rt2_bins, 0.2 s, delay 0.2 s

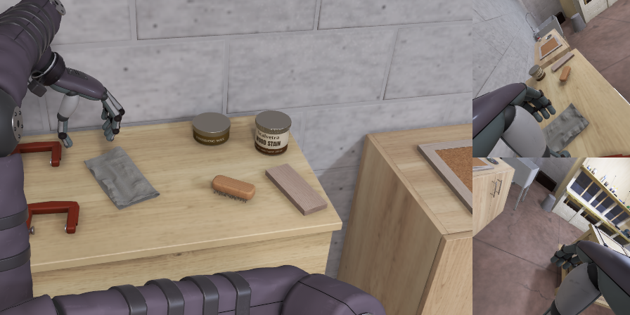R 556 95 1063, 0 0 -100, 100 0 0, 114, tips 15 -24 137, 21 109 141, 4 109 141, -13 110 136, -28 111 118. L 74 700 1063, -1 0 -100, -91 -42 1, 65, tips 15 -2 139, 21 -82 141, 4 -82 141, -13 -82 136, -28 -85 121. Camera 338 -277 1725, 2 81 -58, 100 0 4

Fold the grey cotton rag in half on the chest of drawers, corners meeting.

1 128 128 128 128 128 128 0 128 128 128 128 128 128 128 128 128 128 128 128 128 128 128 128 128 128 128 128 128 110 128 128 128 128 128 128 128 128 128 128 128 128 128 128 128
